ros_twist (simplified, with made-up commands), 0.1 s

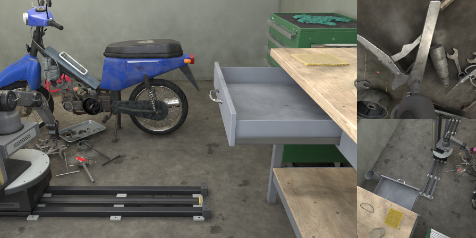R 579 102 43, 0 0 -100, -14 99 0, 0. Base. Camera -1343 -1345 1282, 88 23 -41, 25 -97 -1

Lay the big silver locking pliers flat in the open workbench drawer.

twist: {linear: {x: -0.002, y: 0.000, z: 0.092}, angular: {x: 0.00, y: 0.00, z: 0.00}}
gripper: {position: 0.000}
cmd_vel: {linear: {x: 0.000, y: 0.000}, angular: {z: 0.00}}
